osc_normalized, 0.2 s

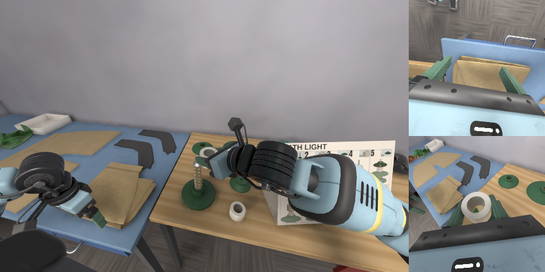R 491 111 1065, 48 72 -50, 84 -55 1, 54. L 278 437 903, -1 -1 -100, 0 100 -1, 110. Base. Head 17 34. Camera 188 27 1352, 79 24 -56, 30 -96 0

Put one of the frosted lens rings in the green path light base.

[0.064, 0.095, -0.013, 0.000, 0.000, 0.000, 0.09, 0.000, 0.000, 0.000, 0.000, 0.000, 0.000, -1.00, 0.000, 0.000, 0.000, 0.000, 0.000]
